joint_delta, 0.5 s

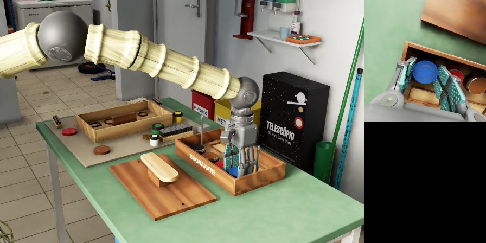R joints 120 39 19 60 -40 -66 -14, 885 -610 49, -1 0 -100, -14 99 0, 53. Torso joints 527. Camera 291 -1533 633, 38 85 -37, 91 -41 0

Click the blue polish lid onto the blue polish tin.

R483499500496504513497490
